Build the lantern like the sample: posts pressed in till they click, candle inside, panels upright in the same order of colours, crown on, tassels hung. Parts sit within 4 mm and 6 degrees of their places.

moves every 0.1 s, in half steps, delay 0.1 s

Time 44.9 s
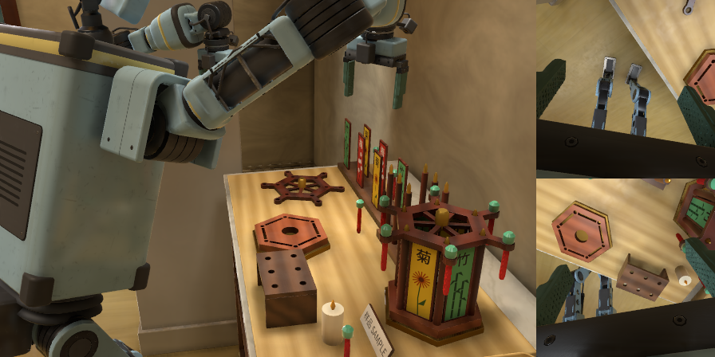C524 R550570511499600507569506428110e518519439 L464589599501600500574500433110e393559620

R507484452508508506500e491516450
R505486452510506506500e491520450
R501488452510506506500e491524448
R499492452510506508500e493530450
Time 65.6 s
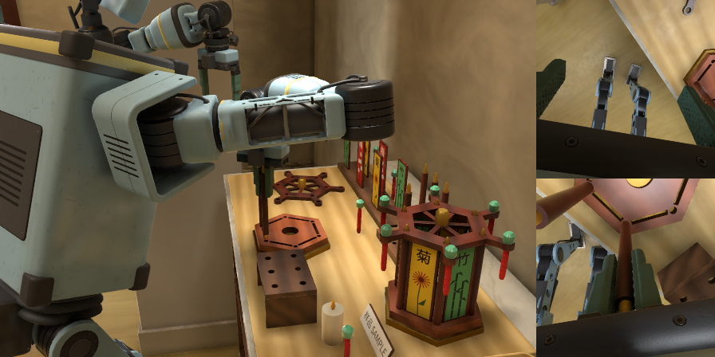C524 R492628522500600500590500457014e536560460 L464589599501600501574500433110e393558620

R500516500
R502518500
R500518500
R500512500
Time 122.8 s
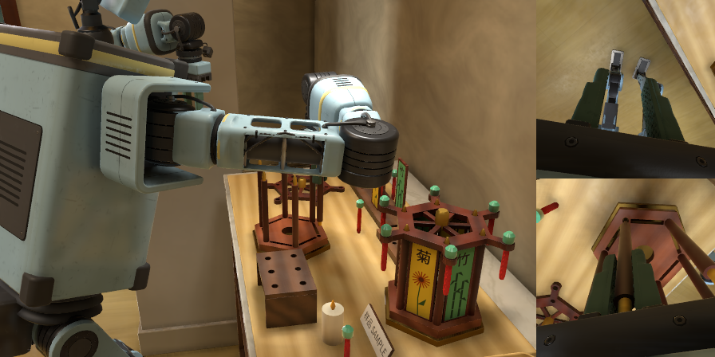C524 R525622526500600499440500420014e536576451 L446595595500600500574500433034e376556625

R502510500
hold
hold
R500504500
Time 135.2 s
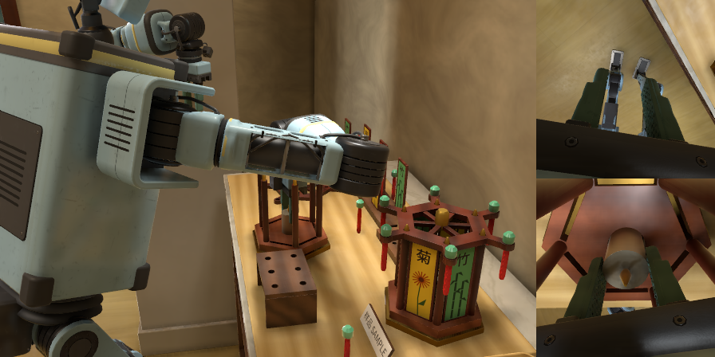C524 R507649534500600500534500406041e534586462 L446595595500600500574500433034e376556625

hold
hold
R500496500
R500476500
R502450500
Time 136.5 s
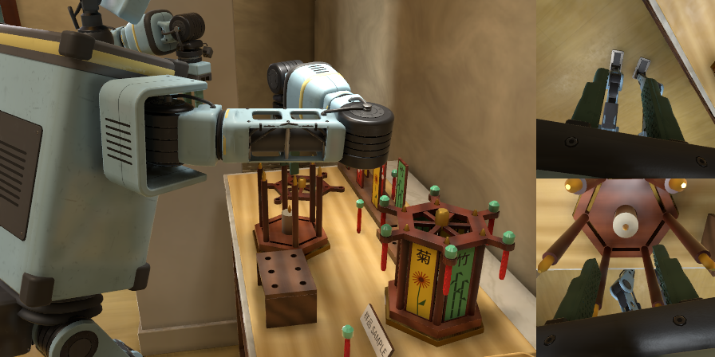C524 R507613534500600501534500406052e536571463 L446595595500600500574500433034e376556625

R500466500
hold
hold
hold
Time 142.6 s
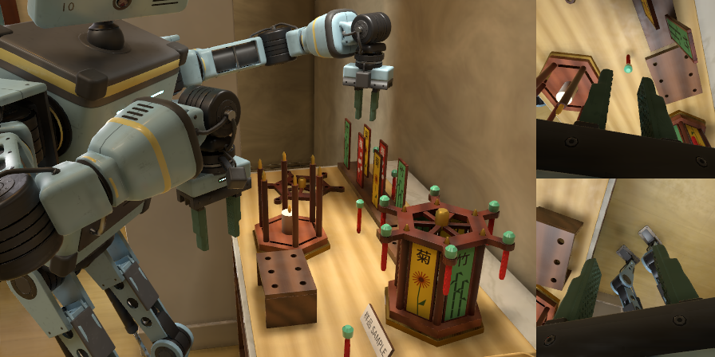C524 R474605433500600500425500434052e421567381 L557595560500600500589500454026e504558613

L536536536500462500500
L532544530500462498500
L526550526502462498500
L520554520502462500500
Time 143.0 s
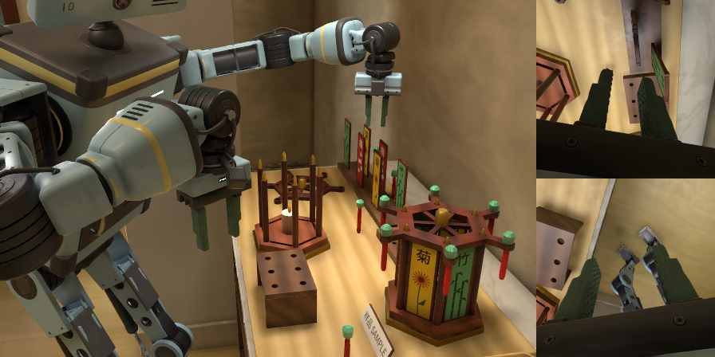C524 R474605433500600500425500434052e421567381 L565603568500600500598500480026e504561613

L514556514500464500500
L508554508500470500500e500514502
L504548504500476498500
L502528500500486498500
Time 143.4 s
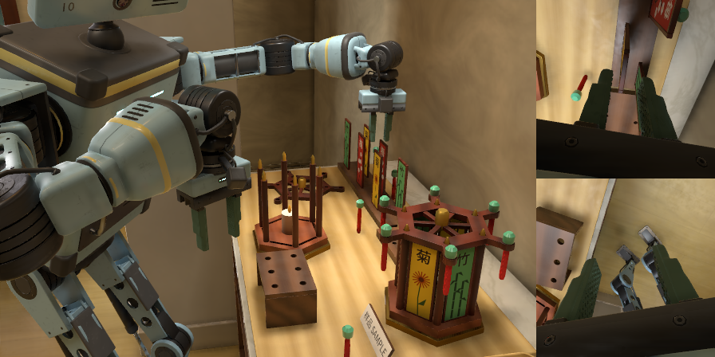C524 R474605433500600500425500434052e421567381 L569615571499600500600501506026e504565613

hold
hold
hold
L496528494
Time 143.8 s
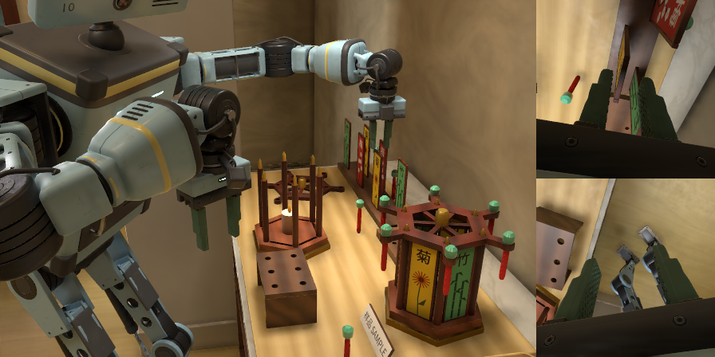C524 R474605433500600500425500434052e421567381 L569618571500600500599500512026e504566613

L494554488
L496568492
L500560496
L500538500
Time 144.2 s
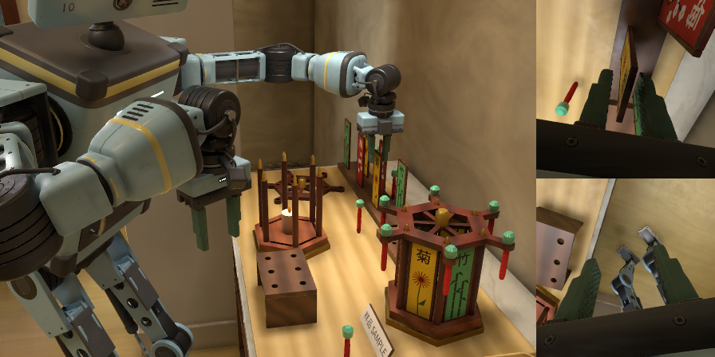C524 R474605433500600500425500434052e421567381 L568629569500600500599500512026e504570613

L500512500
hold
L500500500500500500474
L500500500
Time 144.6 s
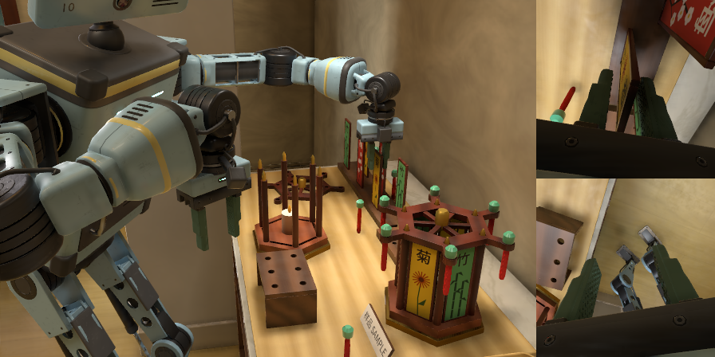C524 R474605433500600500425500434052e421567381 L568632569500600500599500512026e504572613

hold
hold
L500494500
L500466500500498500500
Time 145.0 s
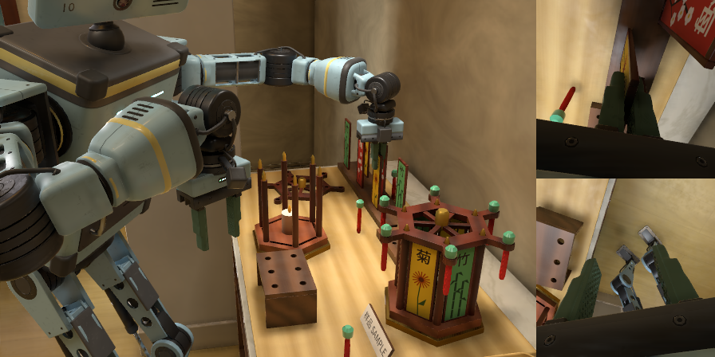C524 R474605433500600500425500434052e421567381 L568633569500600500599500512005e504572613

L500434498500494500500
L498410498500486500500
L494398496500478502500
L492394492500474502500
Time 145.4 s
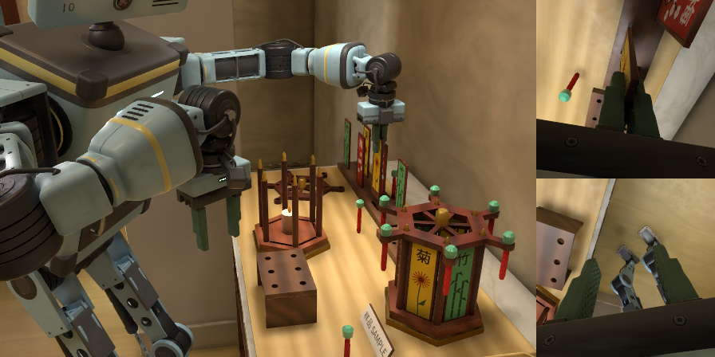C524 R474605433500600500425500434052e421567381 L568618569500600500598500519005e504568613

L488396488500474500500
L480398484500474500500e500456494
L472398480500474500500e500454492
L464404472502472500500e496454492
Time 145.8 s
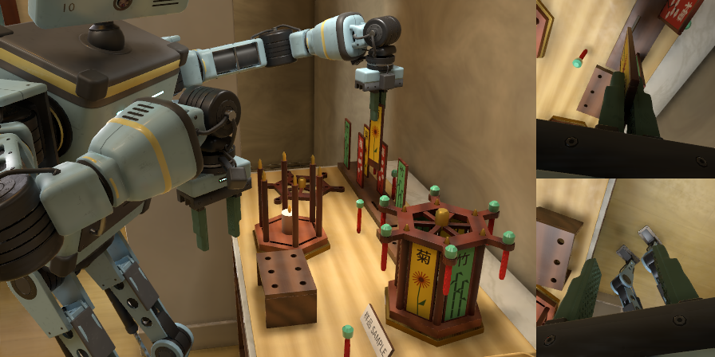C524 R474605433500600500425500434052e421567381 L564595566500600500592500538005e504559612

L456410463500472500500e496454492
L447422455500474502500e490444496
Re502506500 L437434449500474502500e484436498
L427448443500474500500e484444498
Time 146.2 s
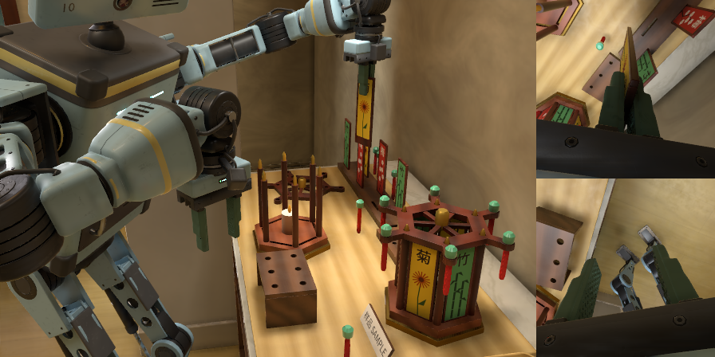C524 R474605433500600500425500434052e421568381 L554577558500600500583500556005e503548611

L421464439500474500500e488460496
L419480437500474502500
L419490435500474502500
L417496433500474502500
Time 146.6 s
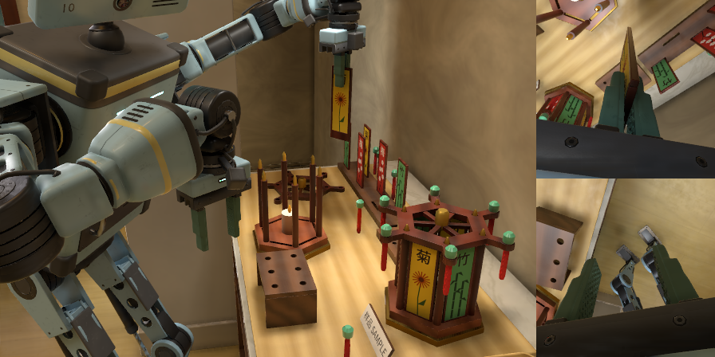C524 R474605433500600500425500434052e421568381 L537570546500600500571500571005e500539610

L415500433500472500500
L415502435498472500500
L415504435498474502500e502476470
L419508435500474502500e502472464
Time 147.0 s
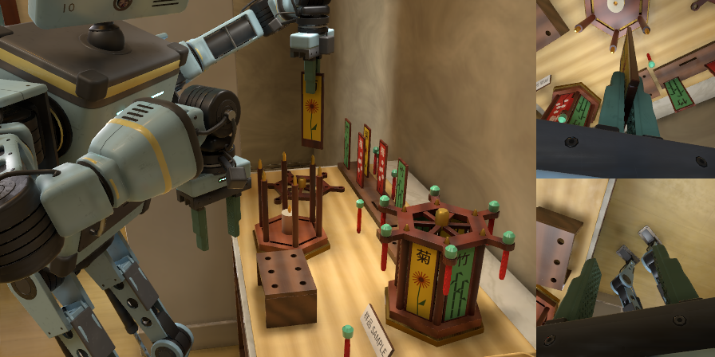C524 R474605433500600500425500434052e421568381 L518570532500600500555500583005e501535606

L425510439500474500500e502474462
L443516455500480500500
L462520472500488502500
L482514488500494502500
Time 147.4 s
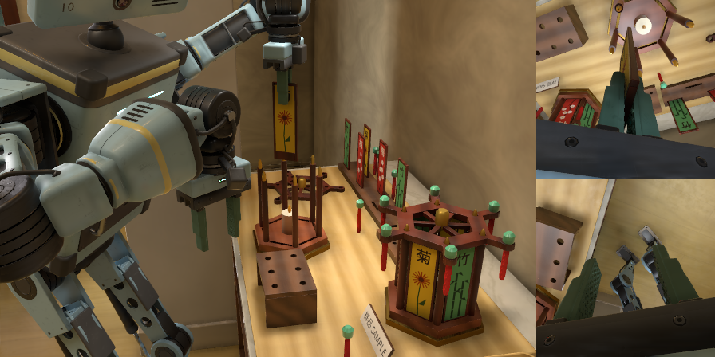C524 R474605433500600500425500434052e421568381 L504573521500600500541499591005e501530598

hold
hold
hold
L502526500
L502550500
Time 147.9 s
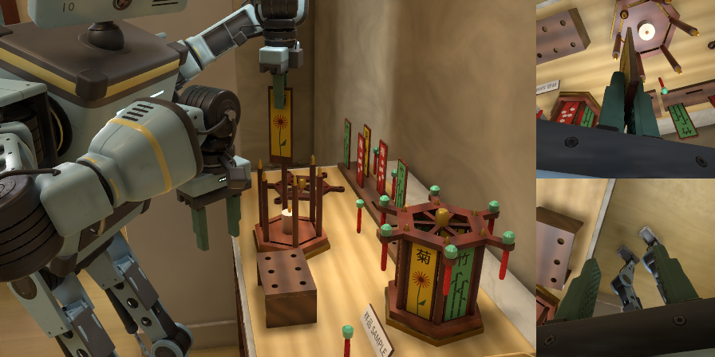C524 R474605433500600500425500434052e421568381 L502574520500600500540500592005e502530597

L500560502
L500556504498498500500
L500568504
L500584502e510528502
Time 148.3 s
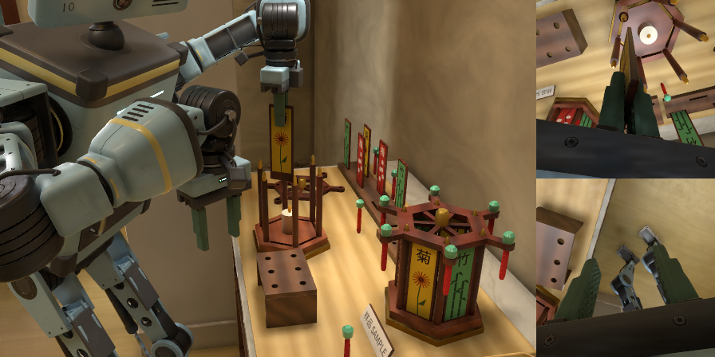C524 R474605433500600500425500434052e421568381 L502586520499600500539500592005e504536598

L500596500e514536498
L500598500500500498500e516538496
L498598502
L498588502
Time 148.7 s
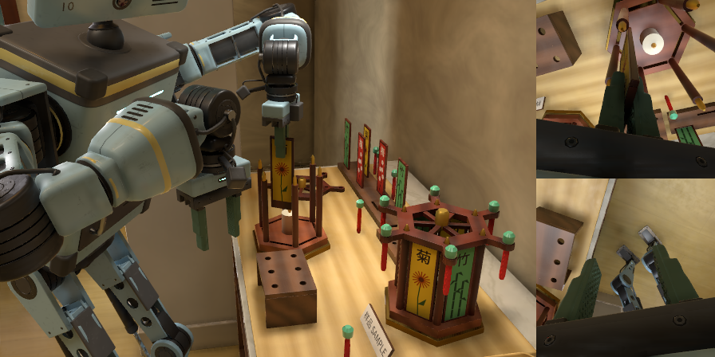C524 R474605433500600500425500434052e421568381 L503605520500600500539500592005e506543598

L500568500
L500550500500498500500
L500526500
L500508500500500500500
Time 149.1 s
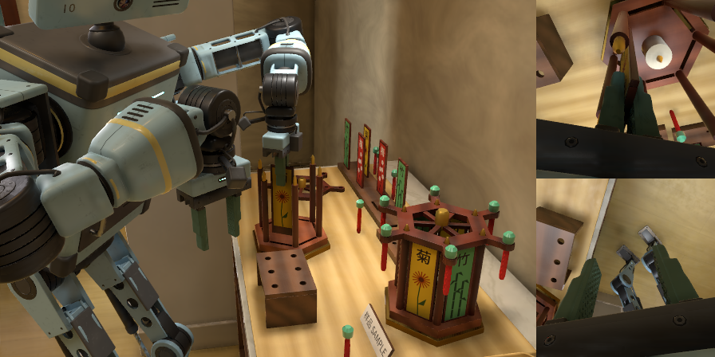C524 R474605433500600500425500434052e421568381 L502621520500600500538500592005e509551596

hold
hold
L492502488
L488506478500502500500
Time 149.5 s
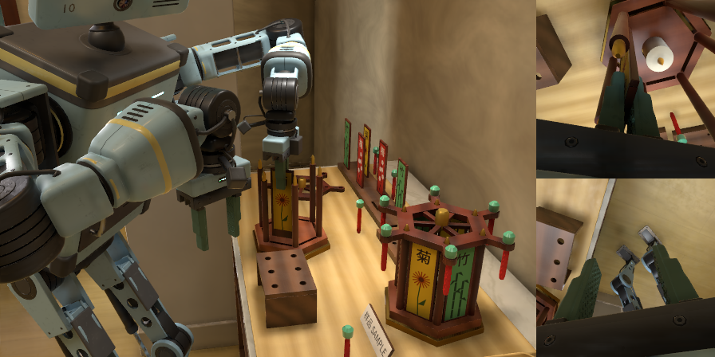C524 R474605433500600500425500434052e421568381 L502622520500600500538500592005e509552596

L490510482
L496512494
L500514500
L500516500
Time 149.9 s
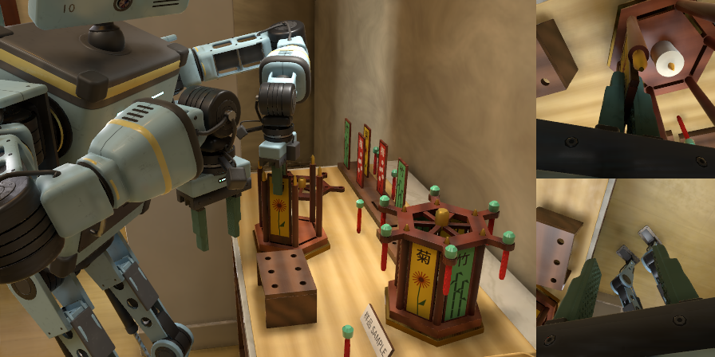C524 R474605433500600500425500434052e421568381 L501624517500600500539500592005e510552593

L500524500500496500500
L500530500500492500500
L500522500500492500500
L500510500500496500500
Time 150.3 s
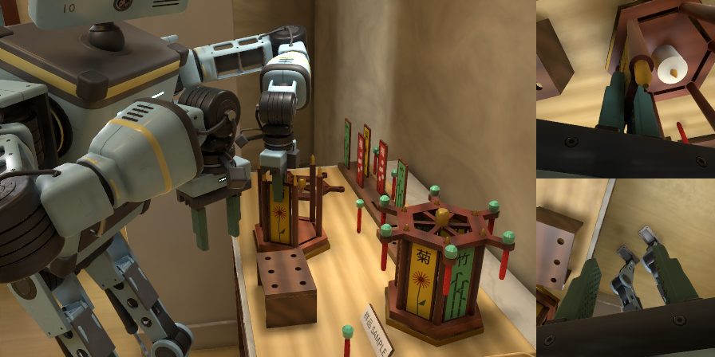C524 R474605433500600500425500434052e421568381 L501629517500600500537500593005e511555592

hold
hold
L500506500500498500510
L500506500500498500505
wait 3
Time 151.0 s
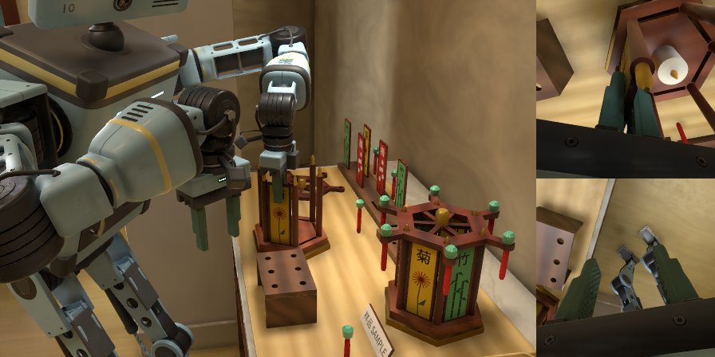C524 R474605433500600500425500434052e421568381 L501629517500600500537500593005e511555592

hold
L500494500500498500500e498490498
L500478500e496482502
L500460500e494474502
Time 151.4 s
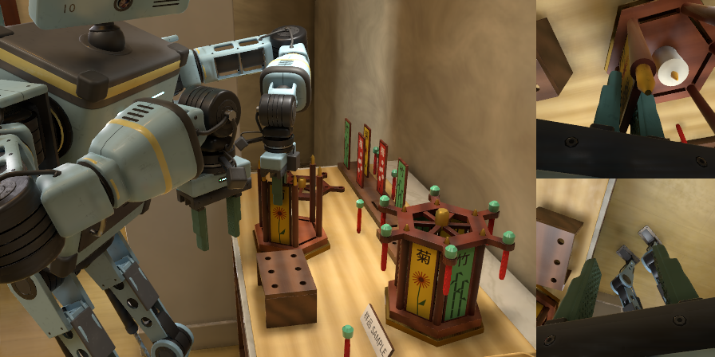C524 R474605433500600500425500434052e421568381 L501630517500600500536500593010e511555592

L500444500
L502430500500502500516
L510418504500508500500
L522420510500518502500
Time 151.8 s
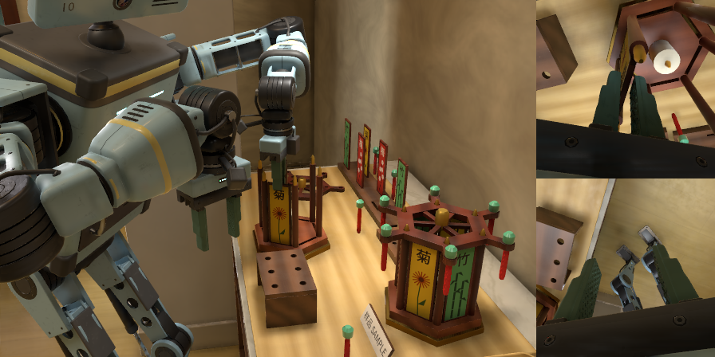C524 R474605433500600500425500434052e421568381 L501618517500600500536500593018e509549593

L552442523500528502500
L582468535500532500500
L599488545500534500500
L603498547500536500500e494514528
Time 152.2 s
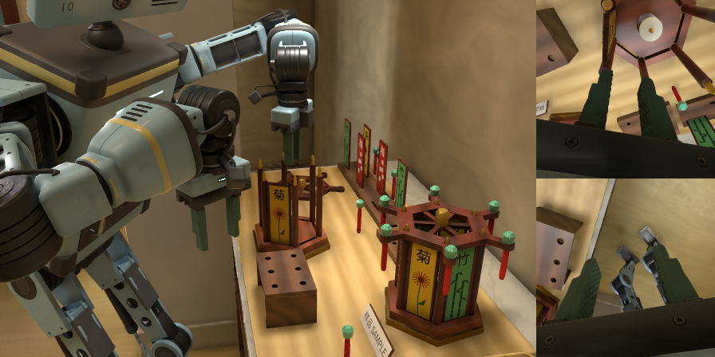C524 R474605433500600500425500434052e421568381 L511606522500600500552500585026e507546599

L603502547500538500500e496512520
L603500547500538498500e498514514
L603502547500538498500e502514504
L605500547500538498500e504512496
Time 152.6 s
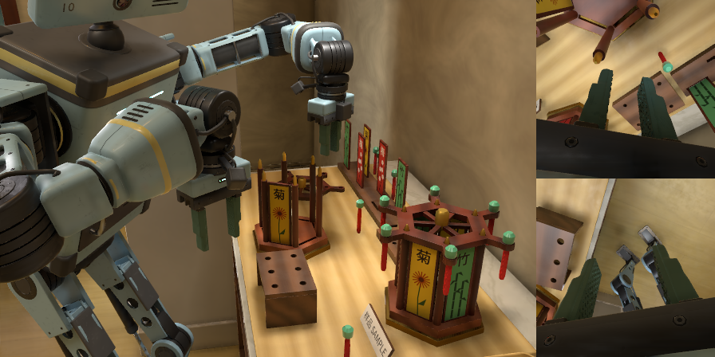C524 R474605433500600500425500434052e421568381 L533605532499600500573500569026e506550604

L605506547500538500500e508514486
L603508545500538498500e508512482
L603512545500538498500
L601516545500538498500
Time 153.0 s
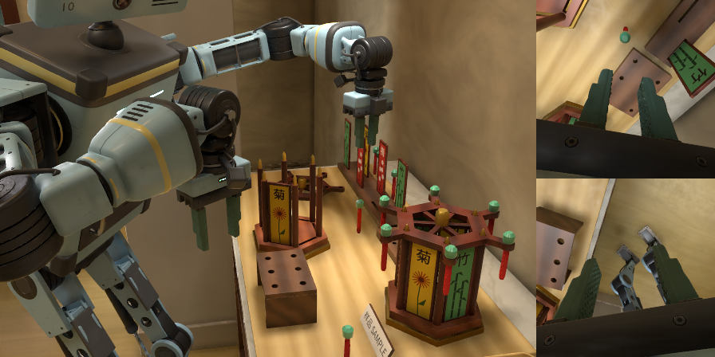C524 R474605433500600500425500434052e421568381 L556606541499600500589501546026e507552602

L596526541500536498500
L586536537500534498500
L562544525500528498500
L534546512500520498500
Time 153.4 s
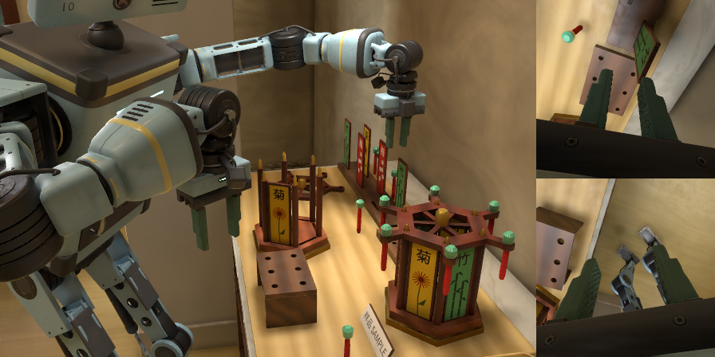C524 R474605433500600500425500434052e421568381 L576611550499600500598501521026e511557592

L514534504500512498500
hold
hold
hold
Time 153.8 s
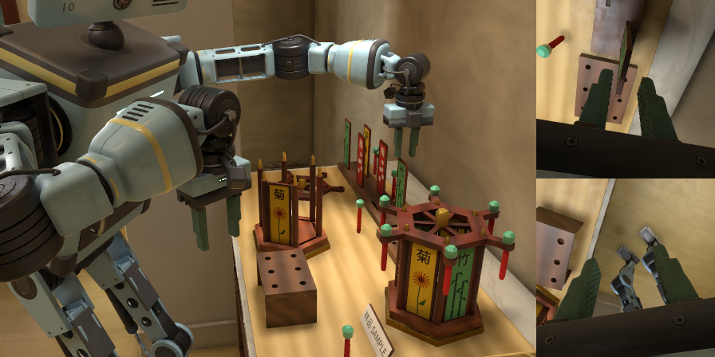C524 R474605433500600500425500434052e421568381 L581618552500600500599500512026e512561588

L498530498
L496558498500502500500
L496572500
L500562500
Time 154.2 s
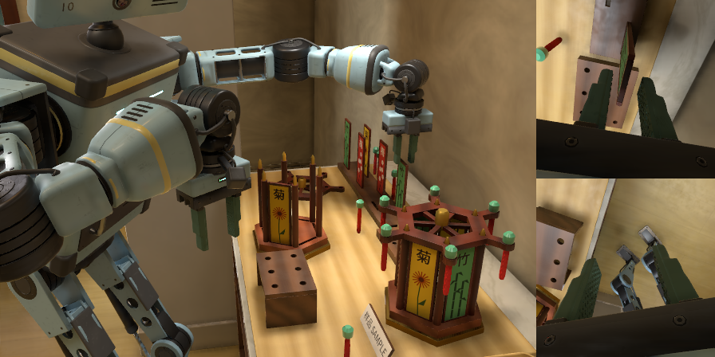C524 R474605433500600500425500434052e421568381 L580624552500600500599500511026e512564588

L500540500
hold
hold
L500498500500500500474
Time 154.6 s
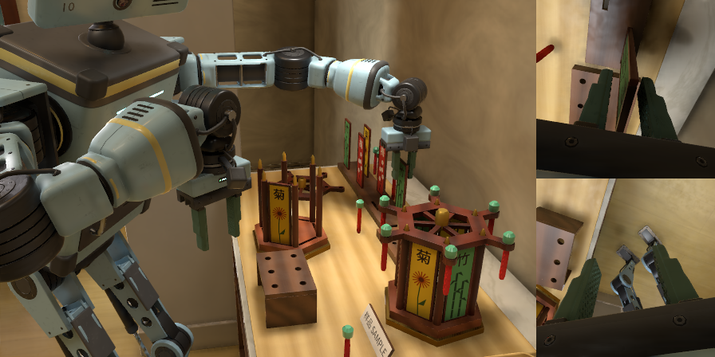C524 R474605433500600500425500434052e421568381 L580633552500600500599500511026e512568588

hold
L500500500
hold
L500494500
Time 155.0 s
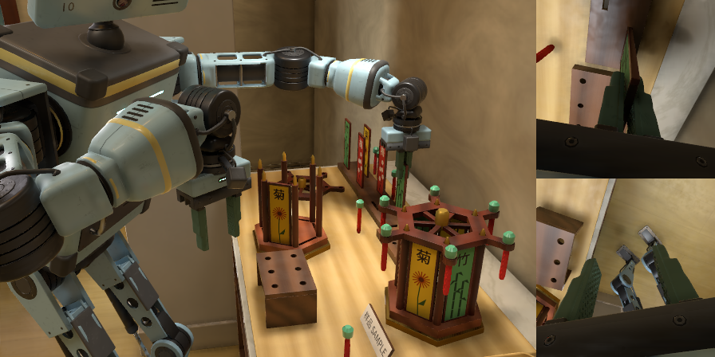C524 R474605433500600500425500434052e421568381 L580632552500600500599500511005e512568588

L500466500500504500500
L496434494500510500500
L482420474500520500500
L469422452500530500500
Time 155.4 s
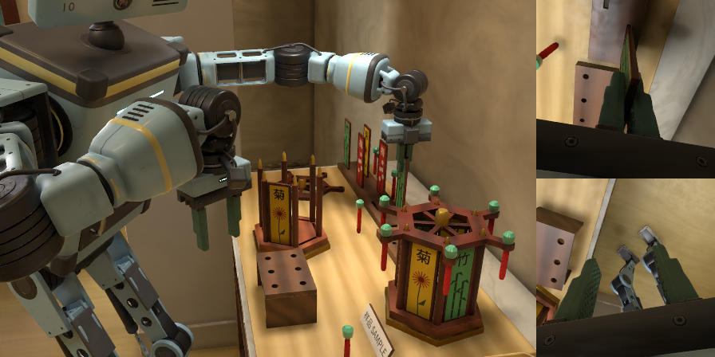C524 R474605433500600500425500434052e421568381 L580626552500600500600500508005e512565589

L455440431500534502500
L447458419500534502500e498468488
L441476411500534500500
L439486409500534500500
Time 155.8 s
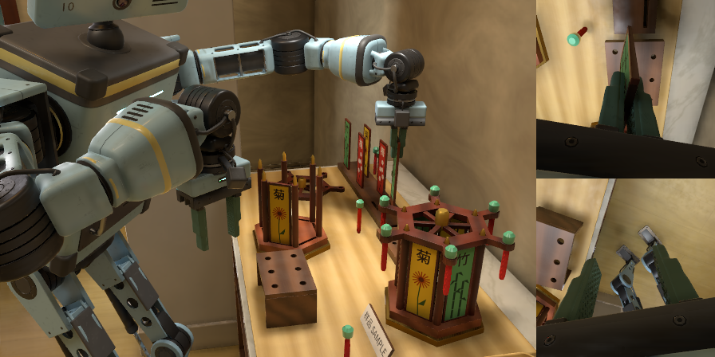C524 R474605433500600500425500434052e421568381 L571612538500600500599500484005e512557588

L437496409500534502500
L437498411500534502500
L429500417500534500500
L421500427498534500500
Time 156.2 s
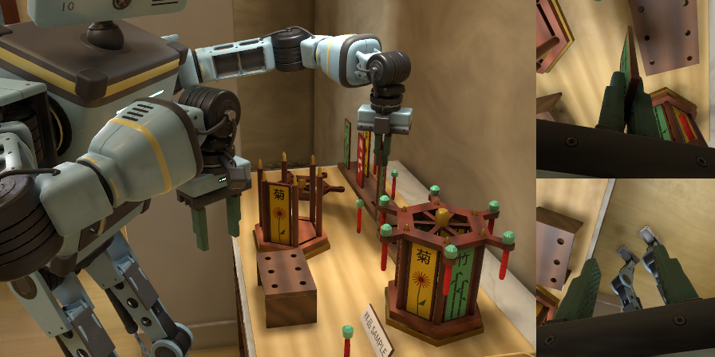C524 R474605433500600500425500434052e421568381 L557610519500600500591500460005e512555582

L411498453498534500500
L400500483500534502500e496488524
L398502513500536502500e493488546
L402508533500534502500
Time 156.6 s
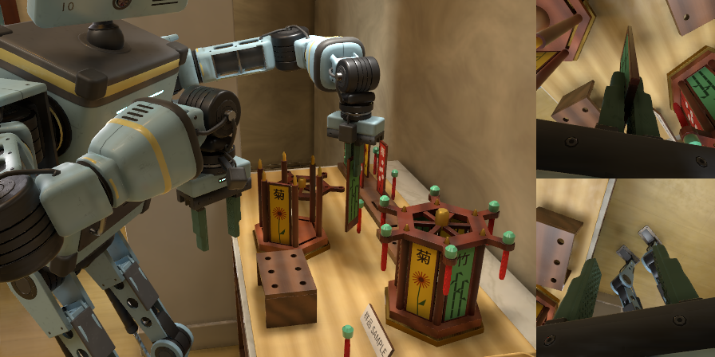C524 R474605433500600500425500434052e421567381 L538610509501600500578500438005e512554582

L418524539500530502500
L438536531500526502500
L466550518500516502500
L490548506
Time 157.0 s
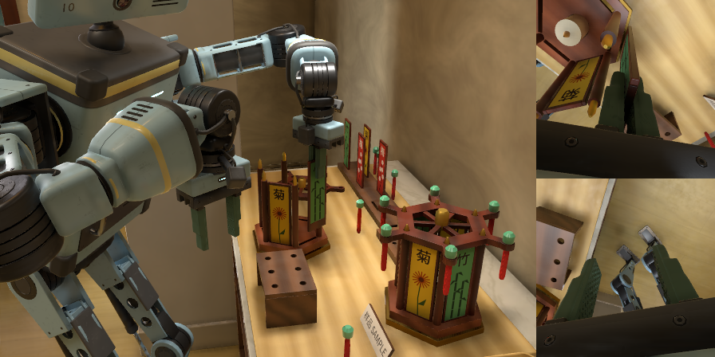C524 R474605434500600500425500434052e421568381 L521615516500600500562500421005e510555593

L500530500
L500510500500500500500
hold
hold
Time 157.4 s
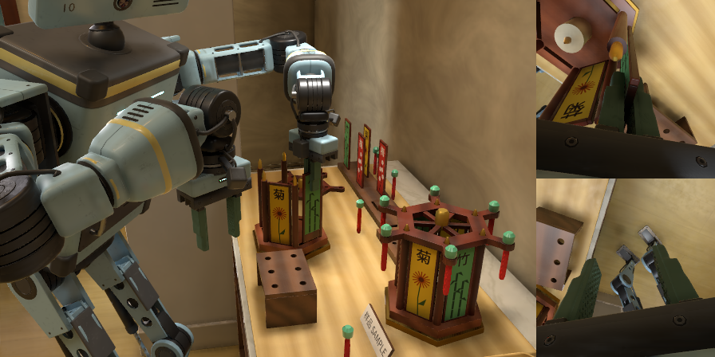C524 R474605433500600500425500434052e421568381 L519622516500600500560500420005e511558593

L492504512
L486506520
L488510516
L496512508
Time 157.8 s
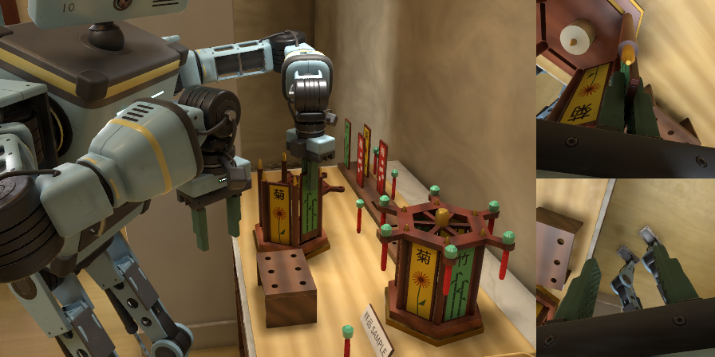C524 R474605433500600500425500434052e421568381 L518622519500600500560500420005e510559595

L500514502500500500500
L500516500
L500524498500504500500e500502500
L500532500500508500500
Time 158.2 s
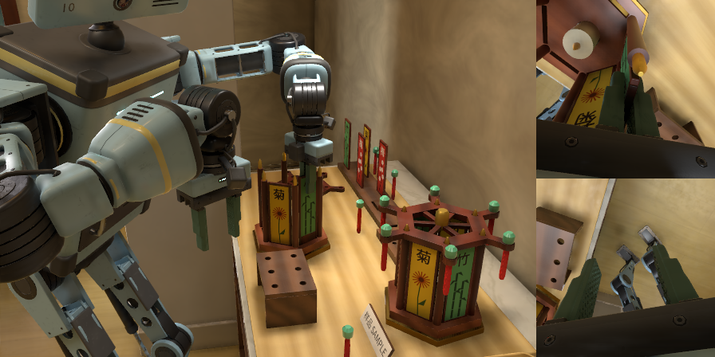C524 R474605433500600500425500434052e421568381 L517625519500600499560500420005e510560596

L500522500
hold
hold
L500504502500502500510
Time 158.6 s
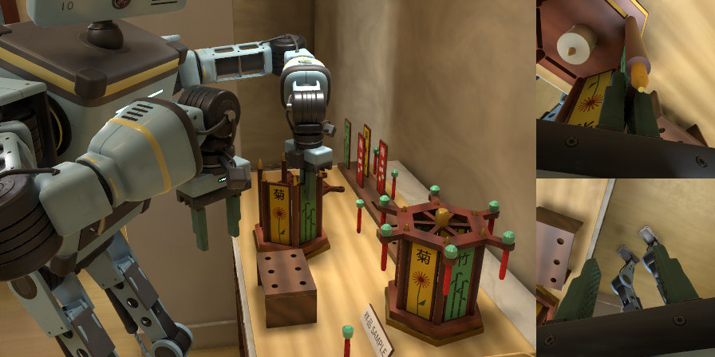C524 R474605433500600500425500434052e421567381 L517629519500600499558499418005e510561596

L500504502500502500505
hold
L500500500500502500500
L500496498
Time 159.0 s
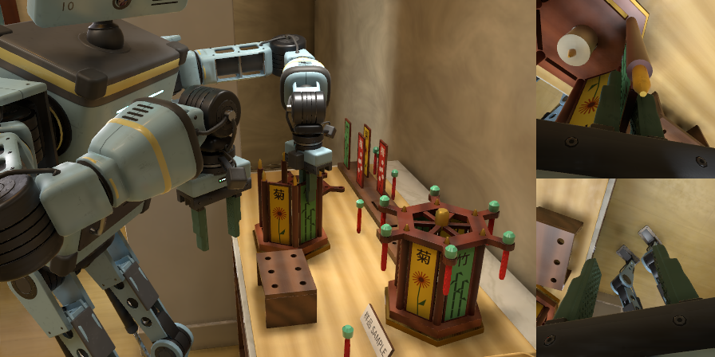C524 R474605433500600500425500434052e421567381 L517630520500600499557499418010e510561596

L500480498
L500460500
L500442500
L502430500500500500516
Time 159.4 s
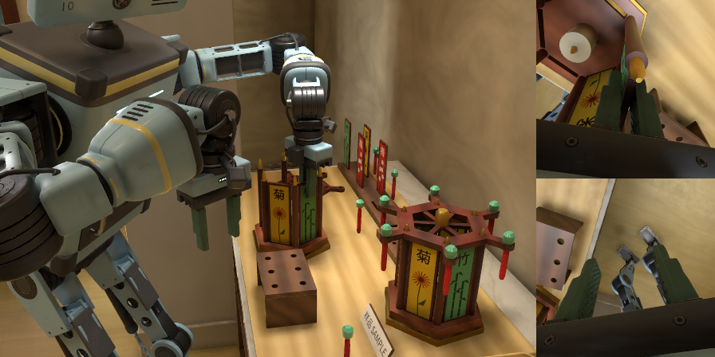C524 R474605433500600500425500434052e421567381 L517626519500600499557499418010e510560596

L506426506500494500500
L514430518500486500500
L534446540500476500500
L553462563500470500500e481486546
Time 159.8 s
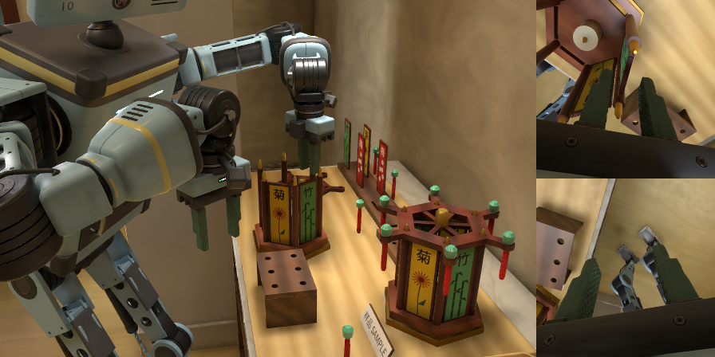C524 R474605433500600500425500434052e421567381 L518610521501600499560499420026e509553599

L565480577502468502500e479492550
L567492581502468500500
L567496581500466500500
L567502581500466500500
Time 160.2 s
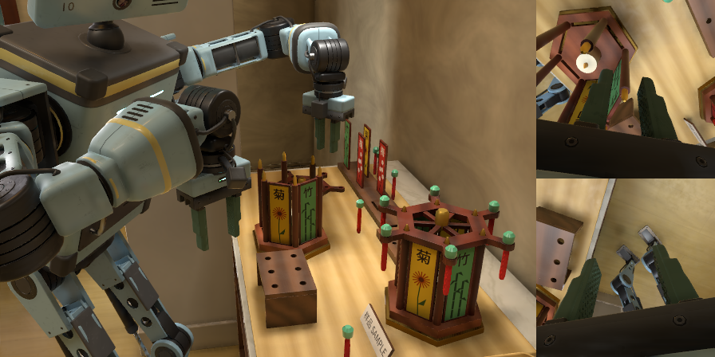C524 R474605433500600500425500434052e421568381 L531605536500600500577499436026e504552609

L567502581502466500500
L567502581502466500500
L567500581500468500500e488502522
L567502581500468498500e490498516
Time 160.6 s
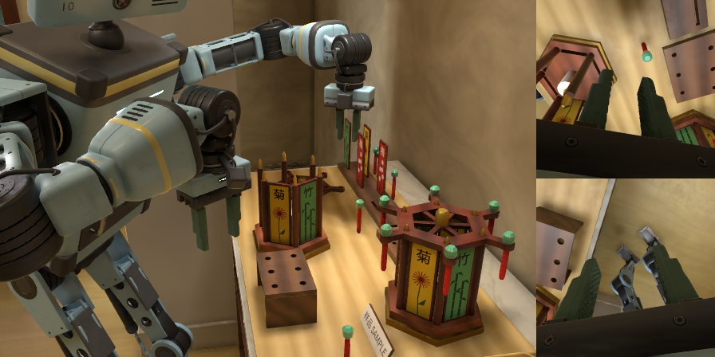C524 R474605433500600500425500434052e421568381 L546605553500600500591500458026e501554616

L567504581502466498500
L567508579502466500500
L567516579502468500500
L567518577500468498500
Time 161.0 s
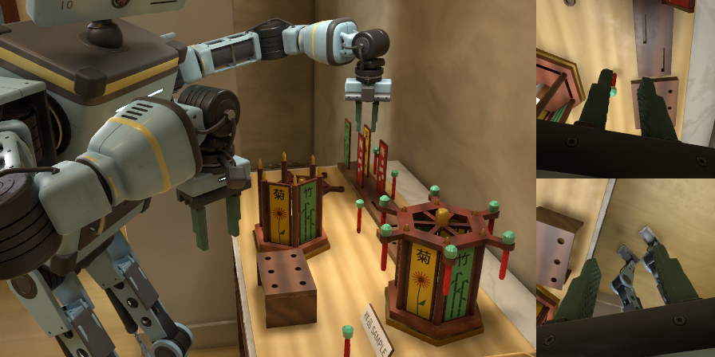C524 R474605433500600500425500434052e420567381 L561606570500600500598500482026e500555618

L561530573500468498500
L553540565500470500500
L536544542502478500500
L518542518502484498500
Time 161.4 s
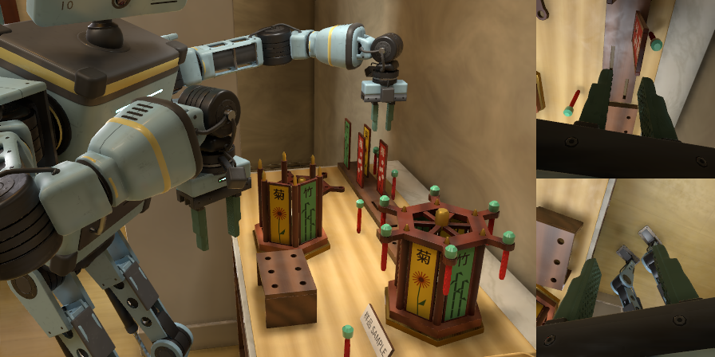C524 R474605433500600500425500434052e420567381 L574612586499600499600501505026e502558615

L506526504
hold
L500500500
hold
